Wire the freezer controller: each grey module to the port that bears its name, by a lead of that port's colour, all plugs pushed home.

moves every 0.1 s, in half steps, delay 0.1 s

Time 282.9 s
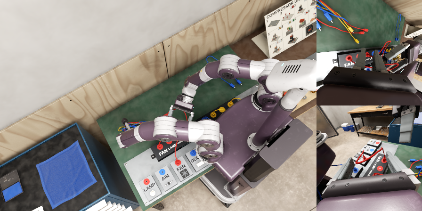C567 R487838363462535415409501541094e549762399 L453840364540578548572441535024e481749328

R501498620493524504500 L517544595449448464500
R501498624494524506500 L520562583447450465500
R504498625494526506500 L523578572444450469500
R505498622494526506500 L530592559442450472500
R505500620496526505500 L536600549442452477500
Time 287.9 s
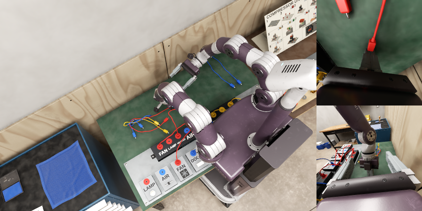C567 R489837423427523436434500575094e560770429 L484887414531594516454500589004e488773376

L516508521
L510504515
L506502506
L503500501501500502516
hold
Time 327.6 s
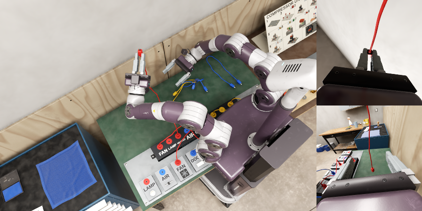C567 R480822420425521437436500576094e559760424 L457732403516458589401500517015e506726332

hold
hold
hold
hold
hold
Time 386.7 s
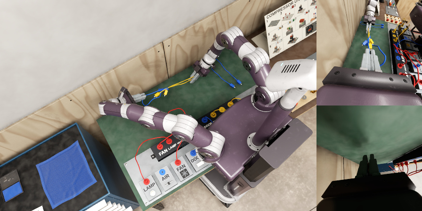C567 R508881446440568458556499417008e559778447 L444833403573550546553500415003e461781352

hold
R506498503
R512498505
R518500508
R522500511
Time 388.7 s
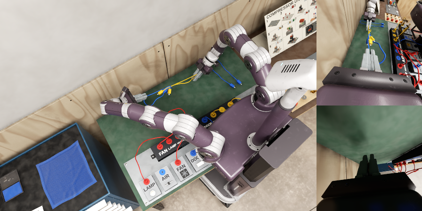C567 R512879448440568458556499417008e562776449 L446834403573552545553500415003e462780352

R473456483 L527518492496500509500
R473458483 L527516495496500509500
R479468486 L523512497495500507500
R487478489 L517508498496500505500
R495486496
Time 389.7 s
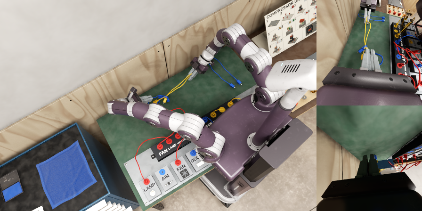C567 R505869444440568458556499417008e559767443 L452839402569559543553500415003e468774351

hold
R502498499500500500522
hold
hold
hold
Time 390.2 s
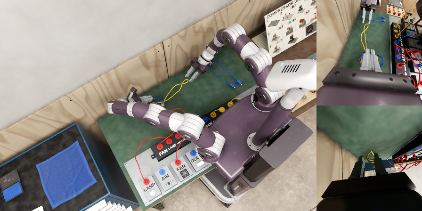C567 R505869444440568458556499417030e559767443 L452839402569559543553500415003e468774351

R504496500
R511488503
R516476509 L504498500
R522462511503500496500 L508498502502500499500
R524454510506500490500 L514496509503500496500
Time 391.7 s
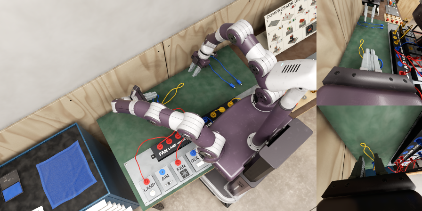C567 R511854445456583467556497417030e562749433 L458839407573550546553500415003e469776354

hold
hold
hold
hold
hold
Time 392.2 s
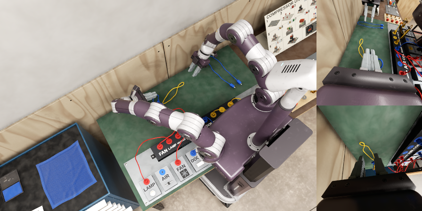C567 R511854445456583467556497417030e562749433 L458839407573550546553500415003e469776354

hold
hold
R501500497500500500496
R487510489500498500500 L502496499
R472522477501494502500 L502494499
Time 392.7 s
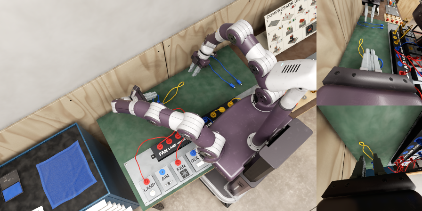C567 R510855445456584467556497417026e561749433 L458839407573550546553500415003e469776354

R452532462501492502500 L502494499
R439542454501490502500 L502492499
R434546449500488504500 L502490499
R434546449500488504500 L502490499
R434546449500490504500 L504490498
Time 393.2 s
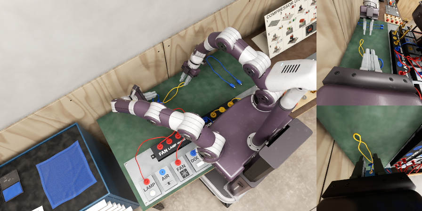C567 R496865434458583463564498423026e550758431 L458837407573550546553500415003e469775354

R434546449500490504500 L504490498
R441546454500492504500
R451548460500494504500 L502494499
R464550467
R475546475501498502500
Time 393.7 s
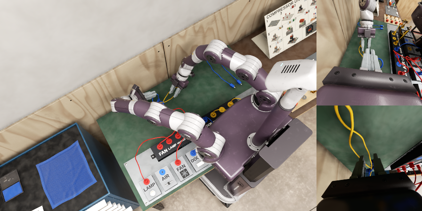C567 R480879422459582460569499428026e537772426 L458836407573550546553500415003e469775353

R483540482
R488534486
R493524490
R495512496
hold
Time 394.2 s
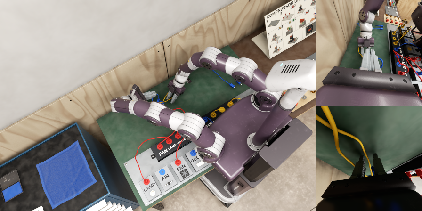C567 R476888418459582460570500428026e533782424 L458836407573550546553500415003e469774353

hold
R503498501500500500496
hold
R502498499500500500496
hold
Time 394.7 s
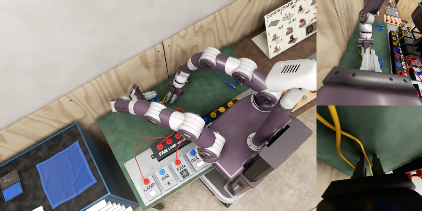C567 R475888418459582460570500428018e532782423 L458836407573550546553500415003e469775353

R504498498501500502496
hold
R503498501500500500496
R503498501
R503498501500500500497
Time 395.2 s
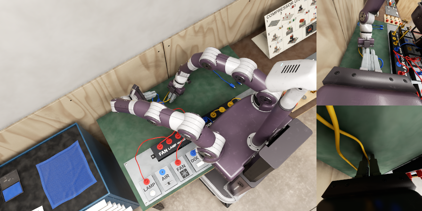C567 R475888418459582460570500428010e532782423 L458836407573550546553500415003e469775353

hold
R504498498500500500497
hold
hold
R503498501500500500506
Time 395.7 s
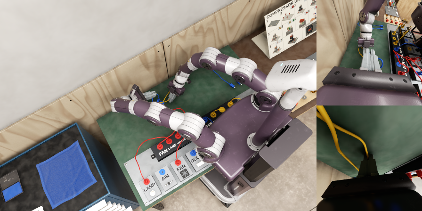C567 R476888418459582460570500428003e532782423 L458836407573550546553500415003e469775353

hold
hold
hold
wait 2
R509494504499502503500 L499498498
R517490511497504504500 L495498496
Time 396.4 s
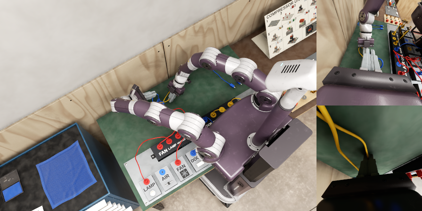C567 R476888418459582460570500428004e532782423 L458836407573550546553500415003e469775353

R527486520497506506500 L489498492498500501500
R534484525497508506500 L484500491499500503500
R537484526495508507500 L482500492499500503500
R537484526494508506500 L481500490499500503500
R535482527494508506500 L481500490
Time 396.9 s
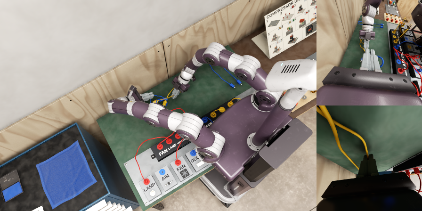C567 R483885424452578460565501424004e539778429 L453836405573551545553500415003e466777353

R538482527497508506500 L481500490499498503500
R536482528497508506500 L481500490497498504500
R537484526495506507500 L483498489
R537484526495506507500 L483498489499500503500
R535486527496508505500 L481498490
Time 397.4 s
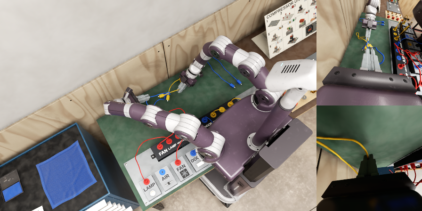C567 R491880431444573461559502419004e547775435 L448837403572553545553500415003e464779352

R527488520497506504500 L485498492499500503500
R517492511497504504500 L493498495
R510494506 L498498496
hold
hold
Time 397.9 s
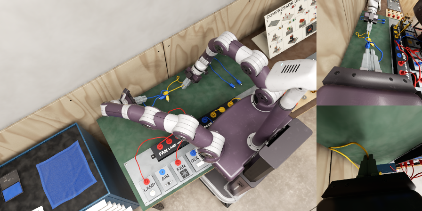C567 R496878435441571461556501417004e550774438 L444837401571554545553500415003e462780351

hold
hold
hold
R509498504
R515500508
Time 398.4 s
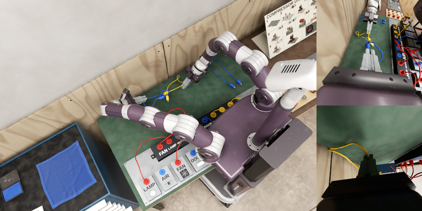C567 R496878435441571461556501417004e550774438 L444837401571554545553500415003e462780351

R523500513 L502496499502500499500
R528500514
R530500518 L501494497501500497500
R533500519
R533502519 L498494496502500499500
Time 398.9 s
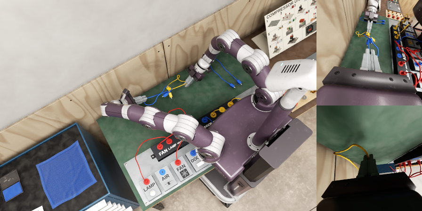C567 R501878438440570461556502417004e553774440 L445837402572553545553500415003e462781351

R532500517 L500494496502500499500
R525500512 L500496496
R515498508
L502498499
hold
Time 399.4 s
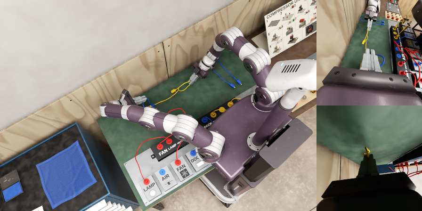C567 R507879443441571461556501417004e558774444 L444837401572552546553500415003e461781351

hold
hold
hold
hold
hold
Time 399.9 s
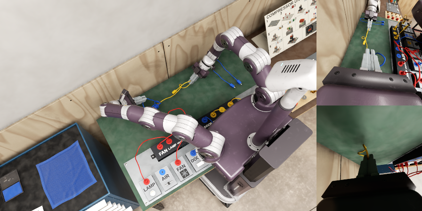C567 R507879443441571461556501417004e558774444 L444837401572552546553500415003e461781351

hold
hold
hold
hold
hold
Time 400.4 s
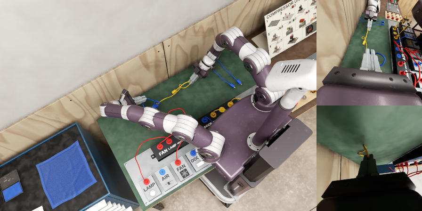C567 R507879442441571461556501417004e558774444 L444837401572552546553500415003e461781351

hold
R514498506 L502500499
R526498515 L501502497
R540498524 L498504496
R549498528 L496504497
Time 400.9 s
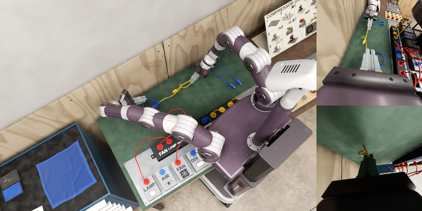C567 R510879444441570461556501417004e559774445 L444837401572552546553500415003e461782351

R555498530 L496506497
R553498531 L495508496
R553498531 L495508496
R554498532 L495508496
R553498531 L495506496
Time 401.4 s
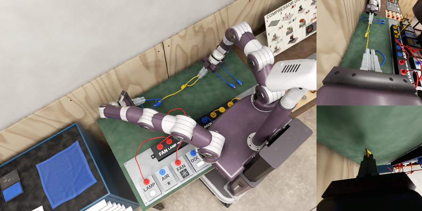C567 R523878452440570461556501417004e569774450 L442840400572552546553500415003e460785351

R549498528 L497506495
R539498522 L498504496
R525498514 L498502496
R513498507
hold
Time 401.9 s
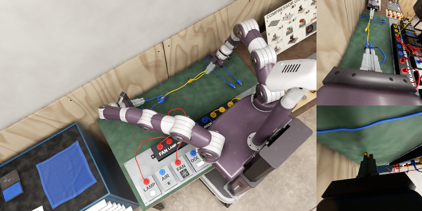C567 R533878459440570461556501417004e577774454 L441841400572552546553500415003e459787351

hold
hold
hold
hold
hold
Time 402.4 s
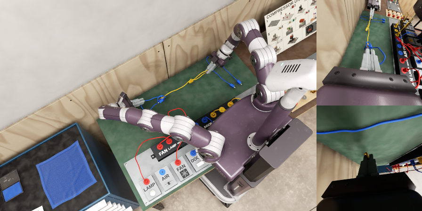C567 R534878459441570461556501417004e577774454 L441842400572552546553500415003e459787350

hold
hold
hold
hold
hold
hold
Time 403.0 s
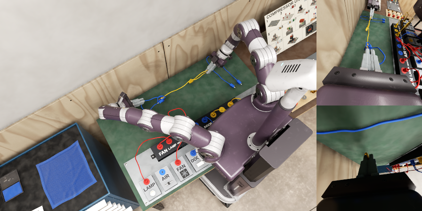C567 R534878459441570461556501417004e577774454 L441842400572552546553500415003e459787350

R507500501 L495498496500498500500
R514500504 L488500491499496503500
R518498508 L481500485496494505500
R523498513 L477500483495492507500
R525498514 L474502482495490507500
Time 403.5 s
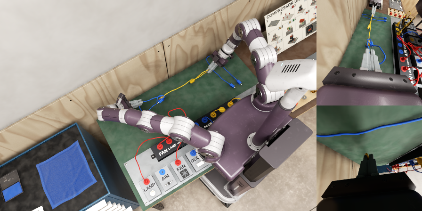C567 R536878460440570461556501417004e579775455 L437842398570554547556499417003e458787349

R525498512e510502506 L474502482497490506500e497508486
R521498509501500497500 L478500485497492506500
R515500508 L484498488
R509498504 L493498492499498503500
hold
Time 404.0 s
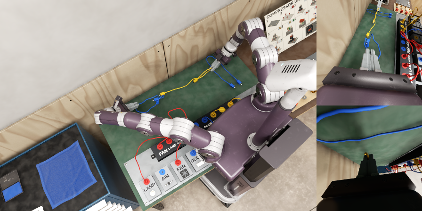C567 R541878463441571461556501417004e582775456 L432843395564559550561500421003e457787346

hold
hold
hold
hold
hold
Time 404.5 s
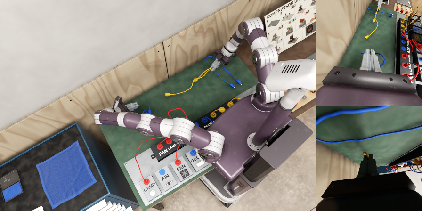C567 R541878463441571461556501417004e582775456 L432843394564559550562500421003e457787346

hold
hold
hold
hold
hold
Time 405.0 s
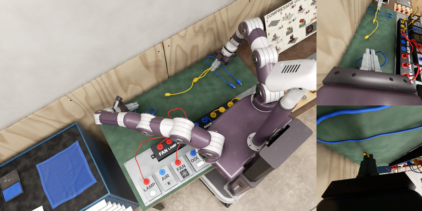C567 R541878463441571461556501417004e582775456 L432843394564559550562500421003e457787346

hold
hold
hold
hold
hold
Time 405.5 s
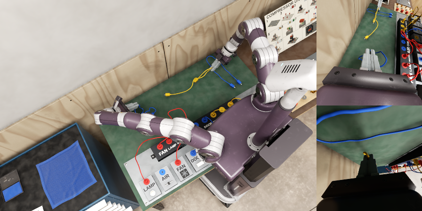C567 R541878463441571461556501417004e582775456 L432843394564559550562500421003e457787346

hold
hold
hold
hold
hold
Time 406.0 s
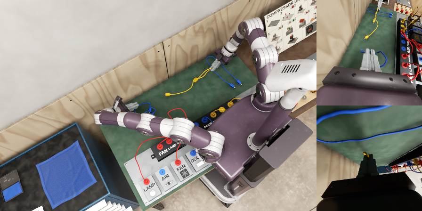C567 R541878463441571461556501417004e582775456 L432843394564559550562500421003e457787346

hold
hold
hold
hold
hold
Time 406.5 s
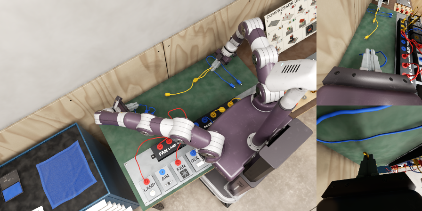C567 R541878463441571461556501417004e582775456 L432843394564559550562500421003e457787346

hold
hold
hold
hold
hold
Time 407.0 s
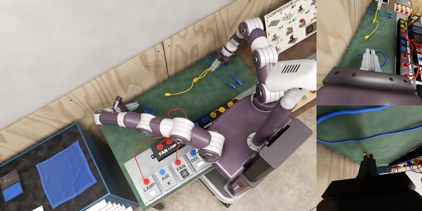C567 R541878463441571461556501417004e582775456 L432843394564559550562500421003e457787346

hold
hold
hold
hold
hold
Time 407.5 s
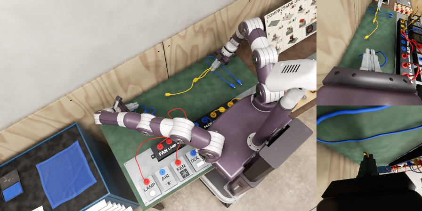C567 R541878463441571461556501417004e582775456 L432843394564559550562500421003e457787346

R503498496502496499500 L505504488
R505500493502490499500 L512514475498500501500
R508500489503486496500 L516524462496500502500
R509500488504482495500 L517530457497500504500
R509500488504480495500 L516536462497500504500
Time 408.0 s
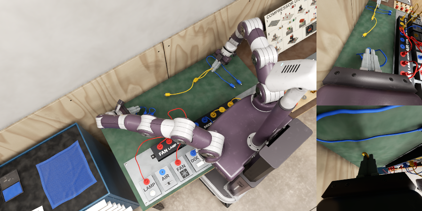C567 R542879462445573458562501422004e582775456 L434847389563560549562500421003e458786344

R509502488503480494500 L513542477496500505500
R507508487503482494500 L507552501495500507500
R507510487504482495500 L502560520493500508500
R508512489506482494500 L500564530493500508500
R508512489506482494500 L499564532495500507500
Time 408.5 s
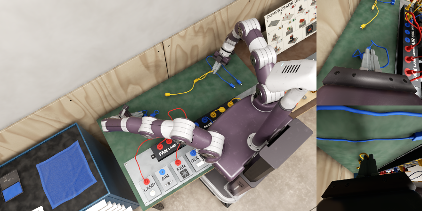C567 R544881459458577452576501435004e578775456 L436862389560566546561499421003e459792345

R508512489504486495500 L497560533496500509500
R506514490504488495500 L496558534496500509500
R505516493504490498500 L497556536495498507500
R503518494504492498500 L497556536497498506500
R503518494504492498500 L495554537497498506500
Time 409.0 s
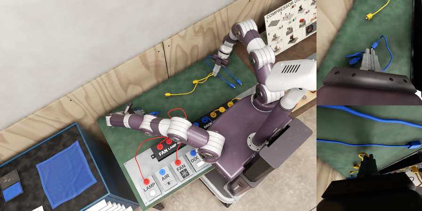C567 R545885456466580451583500444004e575777455 L434878398556571543561499421003e458804351

R503516494505494497500e492508502 L496550534497500506500e498542526
R503512494504496498500 L499538528497500506500
R503508496502496499500 L501526518
L500512509499498503500
R502500499500500500526 L503504501501500502527
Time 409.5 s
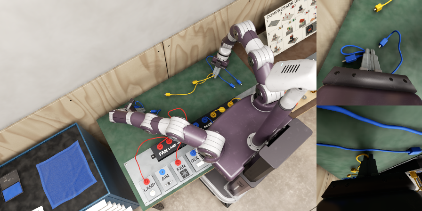C567 R546888456469582451585500447004e574778456 L433887404553574541562500421003e458812356

L503500501501500502500
L503500501500500500500
Re502504487 L502498499
R501496497 L501494497
R503480496 L497478495
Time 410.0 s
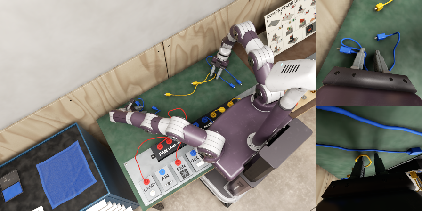C567 R545889456469582451585500447030e574779455 L433888405553574541561500421030e458812356

R503460496 L493460492
R502440499 L488440491
R502432499 L487432489
R502440499 L488440491
R502458499 L492458493
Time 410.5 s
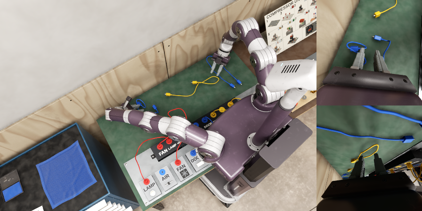C567 R546876456469582452585501447030e575769452 L430875403553574541562500421030e457804355

R502478499 L496478497
hold
hold
R501500497
hold
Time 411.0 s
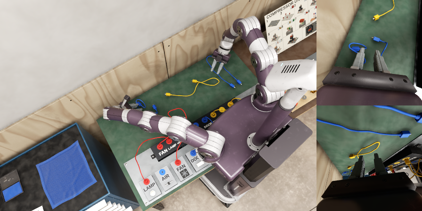C567 R546872456469582451585500447030e576765450 L429871402553574541562500421030e457800354

hold
hold
hold
hold
hold
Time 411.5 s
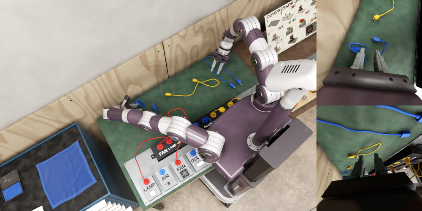C567 R546872455469582451585500447030e576765450 L429871402553574541562500421030e457800354

hold
hold
hold
hold
R506494503500518500508 L525500505491500496510
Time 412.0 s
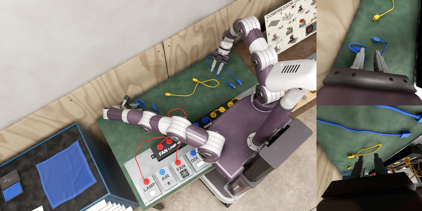C567 R546872455469582451585500447030e576765450 L429871402553574541562500421030e457800354

R512490509499542503500 L550502512481498490500
R522484515500564504500 L578502522472498486500
R528480519498580505500 L594502527468498483500
R532478521496588505500 L606504529464498483500
R535480522495590503500 L608504528462496484500
